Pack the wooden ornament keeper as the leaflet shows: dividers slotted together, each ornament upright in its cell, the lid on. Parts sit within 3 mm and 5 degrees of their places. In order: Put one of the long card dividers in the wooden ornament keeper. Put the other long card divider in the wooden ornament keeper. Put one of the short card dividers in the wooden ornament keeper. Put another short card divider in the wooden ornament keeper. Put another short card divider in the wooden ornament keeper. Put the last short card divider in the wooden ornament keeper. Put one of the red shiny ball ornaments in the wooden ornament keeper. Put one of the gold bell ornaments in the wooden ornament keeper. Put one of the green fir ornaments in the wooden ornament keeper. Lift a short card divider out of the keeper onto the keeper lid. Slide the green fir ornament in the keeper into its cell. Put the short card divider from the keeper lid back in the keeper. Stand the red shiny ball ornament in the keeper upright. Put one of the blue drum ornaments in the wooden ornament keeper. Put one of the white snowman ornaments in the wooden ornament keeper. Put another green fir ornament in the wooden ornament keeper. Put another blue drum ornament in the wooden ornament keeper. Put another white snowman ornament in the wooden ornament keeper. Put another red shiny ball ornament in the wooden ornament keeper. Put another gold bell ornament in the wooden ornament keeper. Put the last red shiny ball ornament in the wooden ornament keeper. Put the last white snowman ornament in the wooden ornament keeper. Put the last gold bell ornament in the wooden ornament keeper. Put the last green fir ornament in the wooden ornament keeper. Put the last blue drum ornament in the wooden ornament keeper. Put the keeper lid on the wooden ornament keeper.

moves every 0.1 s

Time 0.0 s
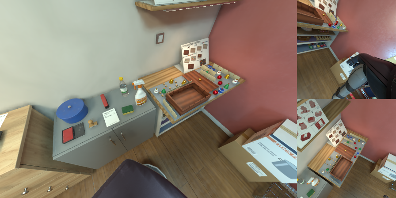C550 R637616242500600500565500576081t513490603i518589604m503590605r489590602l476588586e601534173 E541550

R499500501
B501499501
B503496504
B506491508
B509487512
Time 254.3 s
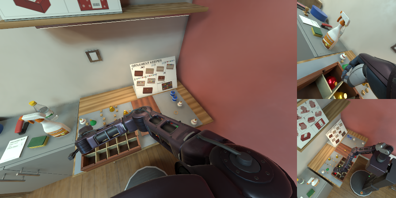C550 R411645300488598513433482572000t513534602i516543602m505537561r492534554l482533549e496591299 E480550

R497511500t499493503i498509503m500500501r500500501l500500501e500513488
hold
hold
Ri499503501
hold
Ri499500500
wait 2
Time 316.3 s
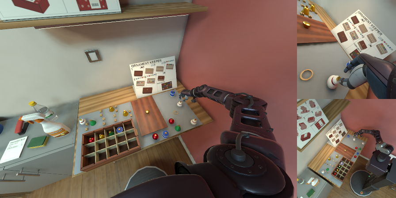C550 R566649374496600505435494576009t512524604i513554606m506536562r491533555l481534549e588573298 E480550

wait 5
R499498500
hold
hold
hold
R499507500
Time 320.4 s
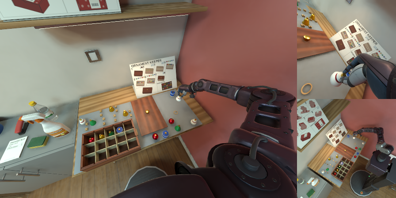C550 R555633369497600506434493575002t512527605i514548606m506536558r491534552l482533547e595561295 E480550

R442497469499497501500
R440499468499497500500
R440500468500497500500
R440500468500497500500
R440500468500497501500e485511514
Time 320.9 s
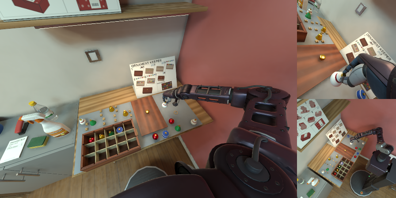C550 R529632355496600506431493572002t512527605i514548606m506536558r491534552l482533547e592562298 E480550

R441499469500497501500t502508498i501494498m500500499r500501499
R441499469
R442500468499498500500
R441500468499497500500
R441500468500496500500
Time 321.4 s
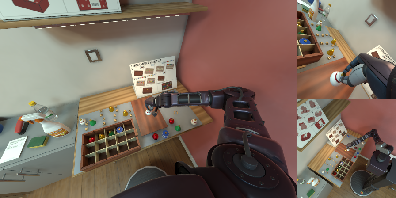C550 R497632338495600504427494568002t513528605i514548606m506536558r492535551l482533547e580571307 E480550

R441500468e456520519
R445499470500497500500
R449500472
R460503478500498500500
R470508483500498500500
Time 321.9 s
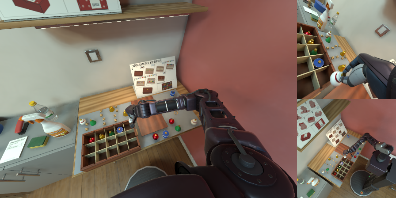C550 R473633325495600504424494565002t513528605i514548606m506536558r492535551l482533547e558581314 E480550

R481513489
R487519492
R493520495
R496518497
R499510499
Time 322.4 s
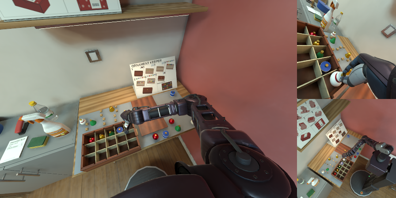C550 R465641321495600504423494564002t513528605i514548606m506536558r492535551l482533547e552587313 E480550

R499504499
hold
hold
hold
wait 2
R499506500501500499500e497500501
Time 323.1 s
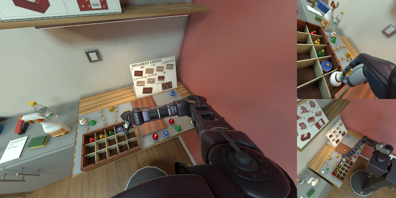C550 R465643321495600504423494564002t513528605i514548606m506536558r492535551l482533547e552588312 E480550

R499514501502500498500e495504499
R499522501502500498500e494508496
R499526500
R499522500
R500517499
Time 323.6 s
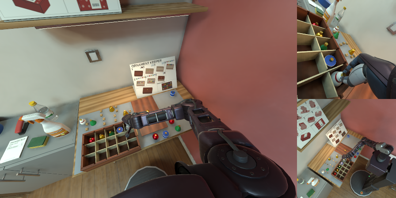C550 R465653322497600506423494564002t513528605i514548606m506536558r492535551l482533547e549592310 E480550

R500511499
R500507499
R499503499
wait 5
R500500499
hold
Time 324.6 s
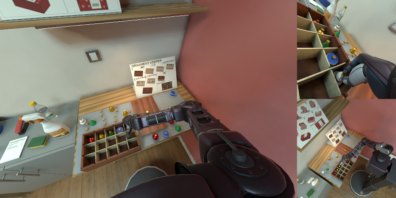C550 R465656322497600506423494564002t513528605i514548606m506536558r492535551l482533547e549594309 E480550

hold
Rt500505499i500495499
Rt500502500i500498500
Rt500499500i500501500
Rt500496500i500503500
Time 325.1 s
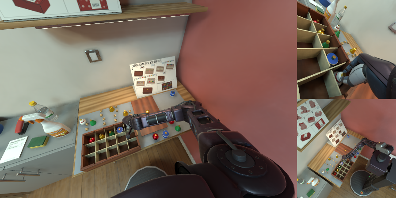C550 R465656322497600506423494564004t513527605i514550607m506536558r492535551l482533547e549594309 E480550

Rt500495499i500505499
Rt500495500i499506499m500500502r500500502l500500501
Rt500498499i499503499m500499503r500499503
Rt500501500l501499502
Rm500500502r500499502l501499502
Rl500500501
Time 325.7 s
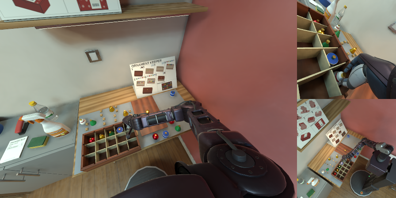C550 R465656322497600506423494564009t513524605i513555605m506536561r492534555l482532549e549594309 E480550

Rt500501500r500500501l500500501
Rm500501501
Ri500499500
hold
R500495499i500499500
R500487499i500501500
R506477500i500501500
R515468500
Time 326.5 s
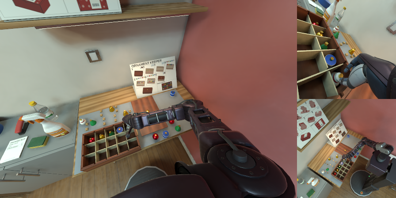C550 R466651322497600506423494564009t513524605i513555605m506537562r492534555l482532550e551592310 E480550

R527471499500495499500e531476506
R539481499500487499500e543470502
R550492500499482500500e552467495
R559498500499480500500e558465487
R565500500499480500500e556461482
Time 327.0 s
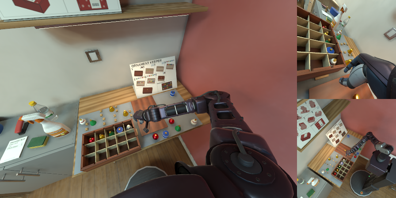C550 R487643322496600505411494546009t513524605i513555605m506537562r492534555l482532550e573577309 E480550

R566500499499480500500e548458481
R557500500499483500500e535460485
R538500500499489501500
R523500500499493500500
R518501500499495500500
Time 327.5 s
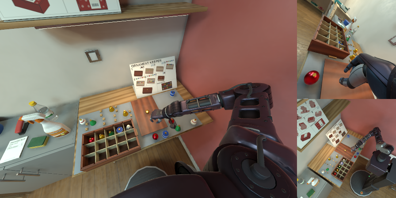C550 R511643322494600503403494523009t513524605i513555605m506537562r492534555l482532550e587561303 E480550

R517500500500495500500e503486499
R517500499500495500500e502485500
R517500499500495499500e502485500
R518500500500495499500
R524501500500493499500
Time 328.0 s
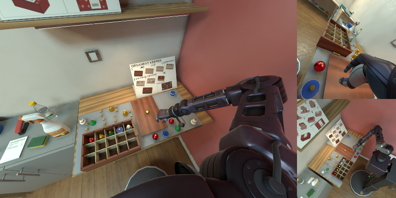C550 R520643322494600503401494515009t513524605i513555605m506537562r492534555l482532550e590554302 E480550

R532500500499490500500
R539499499499488500500
R545499499500486501500
R551499500500485501500
R548502500500485501500
